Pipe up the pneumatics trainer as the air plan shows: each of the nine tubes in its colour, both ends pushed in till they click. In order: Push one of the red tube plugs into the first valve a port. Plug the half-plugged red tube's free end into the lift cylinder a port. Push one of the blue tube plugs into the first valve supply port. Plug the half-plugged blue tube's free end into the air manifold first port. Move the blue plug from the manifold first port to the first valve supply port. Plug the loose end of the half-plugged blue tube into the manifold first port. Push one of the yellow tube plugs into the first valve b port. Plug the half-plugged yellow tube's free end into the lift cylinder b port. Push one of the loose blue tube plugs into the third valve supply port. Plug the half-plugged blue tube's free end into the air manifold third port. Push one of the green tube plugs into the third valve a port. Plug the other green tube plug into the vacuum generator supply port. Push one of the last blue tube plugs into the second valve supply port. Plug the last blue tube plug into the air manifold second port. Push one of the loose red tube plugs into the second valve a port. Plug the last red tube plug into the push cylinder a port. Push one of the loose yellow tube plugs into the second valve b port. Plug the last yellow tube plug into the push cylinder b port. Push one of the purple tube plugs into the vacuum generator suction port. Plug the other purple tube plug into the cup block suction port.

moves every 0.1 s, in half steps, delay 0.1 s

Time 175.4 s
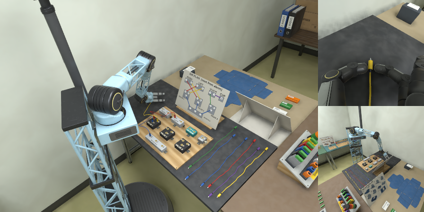C541 R444844682528563572596486475015t500480657i530622659m500518660r470624657e453696593

hold
Rt500499500
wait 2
Rt500501500i500502498m500499500
Rt500504500m500495500
Rt500505500
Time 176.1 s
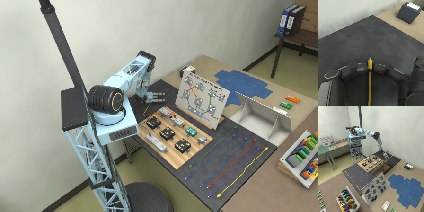C541 R444844681528564572596486475015t500479658i530622660m500518660r470624657e453695593

Ri500503497m500495500
Rt500504500m500495500
Rm500495500
Rt500500499m500498498
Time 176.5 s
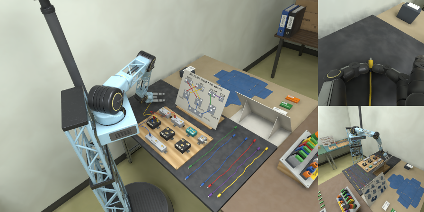C541 R444844681528564572596486475005t500484658i530621661m500513661r470624657e453695593

Rt500505496i500501499m500490493r500495504
Rt500509494i500497502m500483489r500493506
Ri500493505m500485491r500492506
R500498500i500493505r500492506
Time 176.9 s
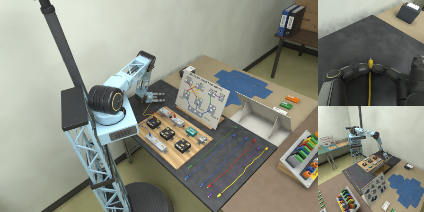C541 R444844681528564572596486475005t500483658i530616664m500512660r470622660e453695593

R500492500500500500500t500510493i500496503m500483489r500492506
R498484500t500512493m500481488r500492506
R501464496498500508500i500501499r500492506
R504446491493502515500t500509495m500485491r500492505
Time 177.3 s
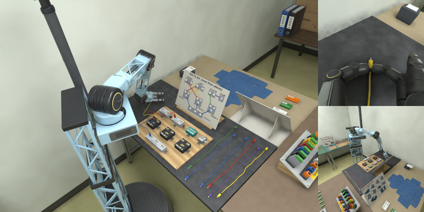C541 R444842681528564572596486475005t500484658i530608671m500512660r470613666e453694593

R514424478490502522500t500507496i500499500m500489494r500492505
R519412463484502530500t500508495i500502498m500487492r500492505
R530400451481502537500t500509494m500485491r500492505
R531392445478504541500t500510493m500483489r500491504
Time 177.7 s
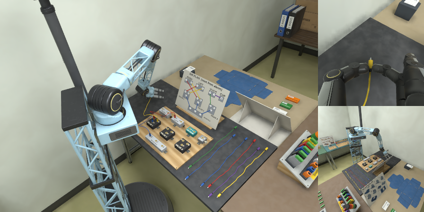C541 R446826675518573565596500473005t500484658i530601674m500512660r470604672e464676590

R534392439477504542500t500512493m500481488r500494503
R533394435475506544500r500496502
R541406424470510547500t500513492m500479487r500497501
R547418415467514553500
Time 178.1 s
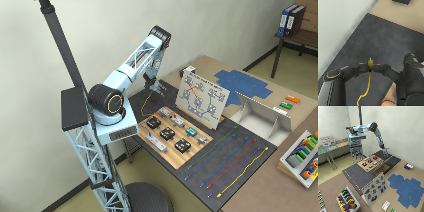C541 R453805662497585553591523467005t500484658i530601674m500512660r470596676e482650576

R550436408467518557500
R556450403467520557500
R559464397469526555500e544466441
R561474394469530553500e553486439
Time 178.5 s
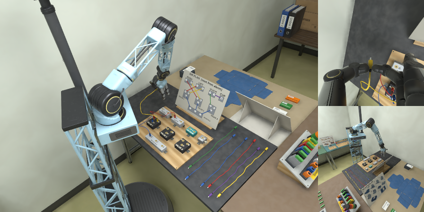C541 R463793642470589536572545447005t500484658i530601674m500512660r470594676e490633563

R566486391472534550500e559500436
R568494391473538546500e562510433
R570500391476542542500e562516431
R572504394476542540500e558518430
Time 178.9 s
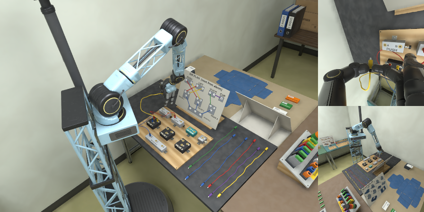C541 R477790618449580531533551421005t500484658i530601674m500512660r470594676e506632545

R576508394472542537500
R577512399469542535500
R577520407463544532500
R574534413458542528500
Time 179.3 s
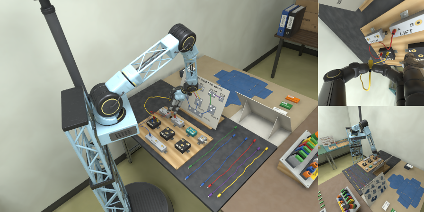C541 R491792599440573532498539408005t500484658i530601674m500512660r470594676e512634536

R565560425459536525500
R557582440460532519500
R539598457469524514500
R526600472478516508500
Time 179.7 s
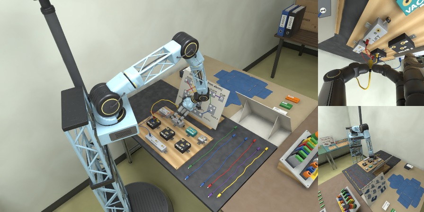C541 R504805584436572528469509405005t500484658i530601674m500512660r470594676e516645537

R513588484487508504500
R505568495494504501500
R500548498496502499500
R500532498
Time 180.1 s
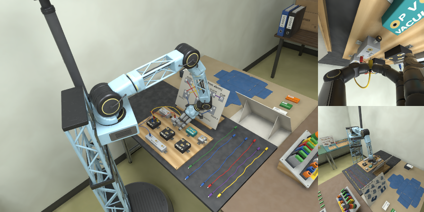C541 R506822582435571525464500407005t500484658i530601674m500512660r470594676e518663540

R502514500t500513492m500481488
R500506500t500509494m500486492r500499501
Rt500506496i500506497m500490495
hold
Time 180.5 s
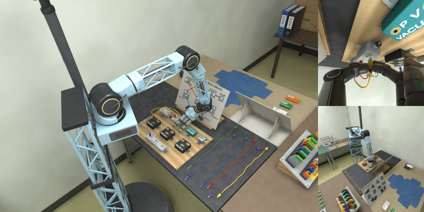C541 R506825582435572525464499407005t500484658i530601674m500512660r470594677e518667541

Ri500505497
Ri500501499r500501499
hold
R500500502
R499502504502502500500i500498501
R499504506i500496502
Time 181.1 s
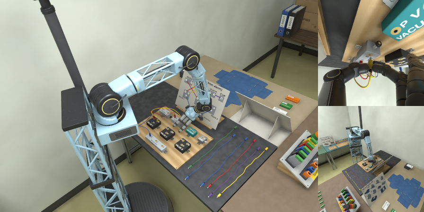C541 R506825582435572525463499407005t500484658i530605672m500512661r470594676e518667541

R499504504
R500506502
R500510500i500496502
R500510500
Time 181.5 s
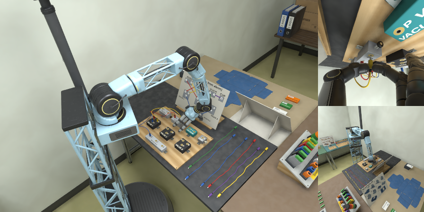C541 R506826583435572526463500407005t500484658i530602673m500512661r470594676e518668541

R500510500
R500508500
Rt500508496i500498501m500488493
R500506498t500509495m500486492
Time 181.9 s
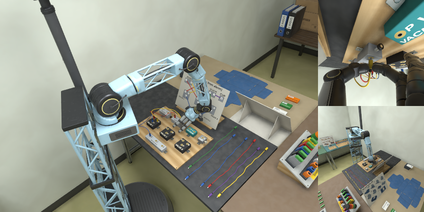C541 R506828583435572526463500407005t500484658i530599675m500512661r470594676e518670541

Rt500510494m500484490
R498506500t500511493m500482489
R500506500t500513493i500499500m500480488
R500510500t500513492m500479487
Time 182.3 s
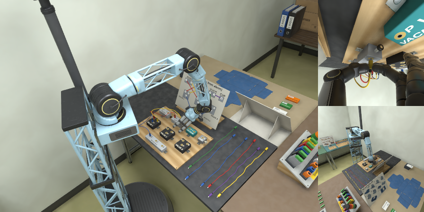C541 R506828583435572526463500407005t500484658i530597676m500512660r470594676e518671541

R500512500i500499500
Ri500498500
hold
hold
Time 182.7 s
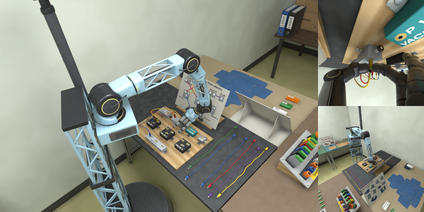C541 R507829583435572526463500407005t500484658i530595676m500512660r470594676e518671541

hold
hold
hold
R500500500t500511493m500482489
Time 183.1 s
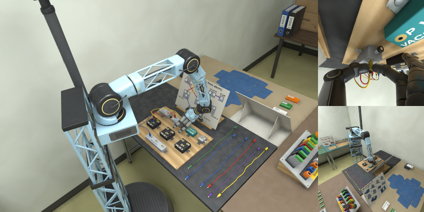C541 R506829583435572526463500407005t500484658i530594676m500512660r470594676e518672541

R500498500t500505497m500492496
R500496500t500499500m500499500
R498494500m500501500
R496496499t500499500
R494500501498500498500t500498500m500502500
R492502500t500497500i500504498m500504500r500504498
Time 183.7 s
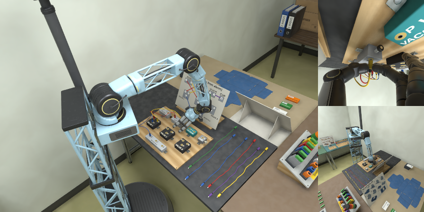C541 R506828583435572526463500407006t500483658i530594676m500512660r470594676e518671541

R492502500499498496500t500496500m500504500
R492502500499498496500t500496500
R494502501t500497500
hold
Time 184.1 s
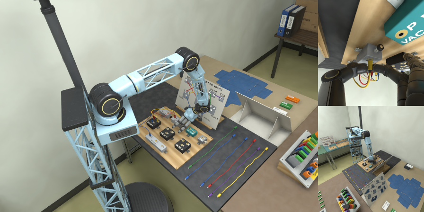C541 R505829583437574525463500407013t500479658i530597674m500516661r470598674e517669542

Rt500501500
Rt500501500i500502499m500501500r500502499
Rt500502500i500510495r500511495
Ri500510495
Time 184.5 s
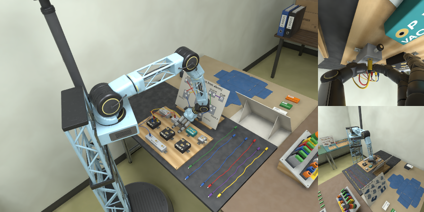C541 R504829583437574525463500407015t500478658i530598674m500517661r470598674e517669542

Rt500501500i500524484m500497499r500523484
Rm500494499
hold
Rm500495500
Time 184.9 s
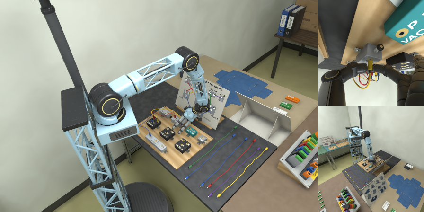C541 R504829583437574525463500407012t500479658i530620661m500515660r470620661e517669542

Rt500502499i500501499m500497498r500501499
Rt500507496i500495504m500490494r500495504
Rt500512494i500493506m500484490r500493506
Rt500513494i500492506m500482489r500492506
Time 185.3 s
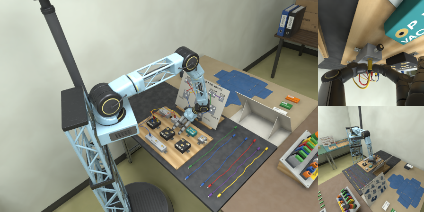C541 R504829583437574525463500407007t500481657i530622659m500511659r470621659e517669542

Rt500513494i500492506m500482489r500492506
Ri500492506m500481489r500492506
R500502500i500492505r500492505
R498504500i500492505r500492505
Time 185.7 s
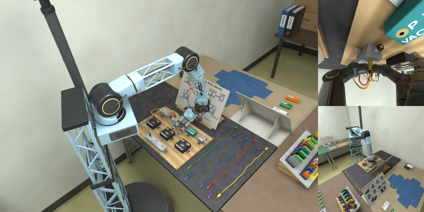C541 R504829583437574525463500407006t500482657i530612667m500512659r470612667e517670542

R498506498i500492505r500492505
R498508498i500492505r500492505
R500510498i500492505r500492504
R500514498i500493504r500492504
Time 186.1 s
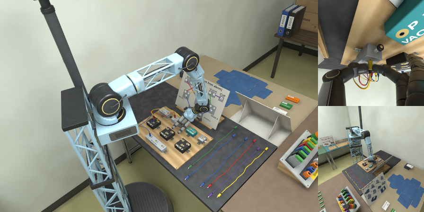C541 R504829583437574525463500407006t500482657i530602673m500512659r470602673e517670542

R498516500
R498516500
R498514500
hold
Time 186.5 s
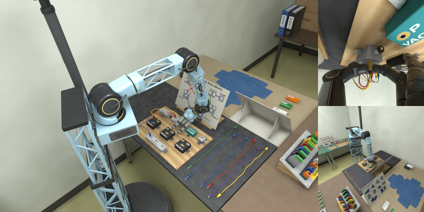C541 R504831583437574525463500407006t500482657i530597676m500512659r470596676e517671542

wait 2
Rm500481489r500499500
R498510498t500506498m500490496
Rt500499500m500499500r500501500
R498508500m500500501r500501500
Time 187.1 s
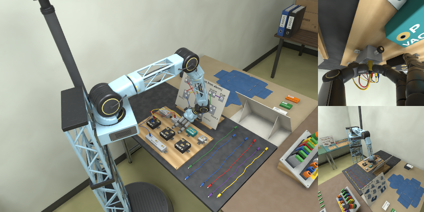C541 R504831583438574525463500407006t500482657i530597676m500512659r470594676e517671542

R498506500t500499500m500501500
R498500500
R498498500t500499500m500501500
R498490500500500498500t500497500m500503500
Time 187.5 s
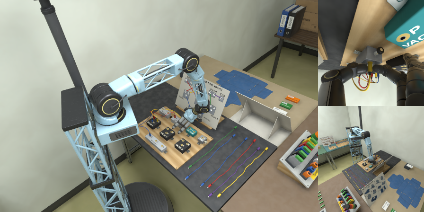C541 R504831583437574525463500407010t500480657i530597676m500513659r470596676e517671542

R500480500t500497500
R502458498498502491500
R505442497497502485500i500510494m500503500r500511494
R508430500495502475500t500501500i500516490r500517491
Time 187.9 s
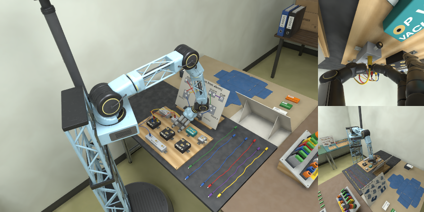C541 R505825583441577525463501407015t500477657i530597676m500516660r470596676e517666542

R507430497492502466500t500502501i500520487r500519489
R505434497490502457500i500516489r500515489e443376530
R505448497489502451500t500501501i500511491r500509493e434388536
R505460497488502447500i500507494r500505496e437406531
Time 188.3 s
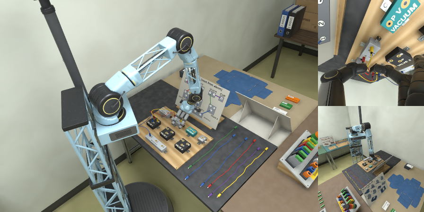C541 R507811582467592521462507408016t500479657i530620661m500518660r470617664e506636547

R507472495488504447500
R511478494488504449500i500503498r500505496
R534486482489494453500r500504496
R567494468492480458500
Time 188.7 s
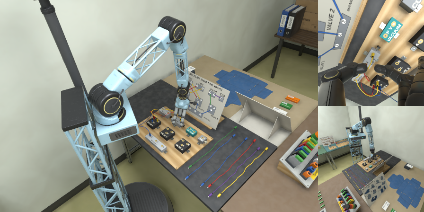C541 R511806580502599514465513407016t500479658i530625657m500518660r470622660e500625547

R596506456493472464500r500504496
R610520446494476470500r500503497
R612526448493478472500
R612528448493478472500
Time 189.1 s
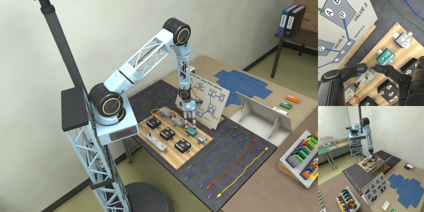C541 R530808571520597511484514402016t500479658i530625657m500518660r470620661e506627541

R614528447493476472500r500503497
R615528443495474473500
R615528443495474473500r500503497
R615528443496474471500r500503497
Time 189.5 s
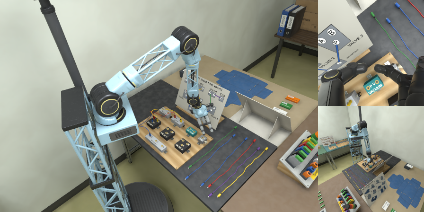C541 R554813560536593511504511401016t500479658i530625657m500518660r470619662e516636532

R613526444496472471500r500503497
R613528443496472471500r500503497
R615530443497472471500e543566425
R615534443497472471500r500505496e540570422
